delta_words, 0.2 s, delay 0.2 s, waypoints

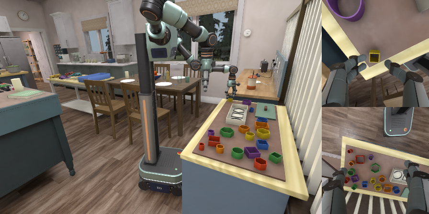R 237 226 878, 0 100 0, 24 0 97, 126, tips 0 -75 146, 12 74 147, -12 74 147. L 611 466 1401, 0 100 0, -90 0 -44, 41, tips 0 30 145, 12 -28 147, -12 -28 147. Base. Camera 534, -2 36 93, 100 5 0

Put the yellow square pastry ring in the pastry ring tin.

R right 0 tipaway 0 L right 1 down 27 away 2 close 18t500491500i500510499m500510499
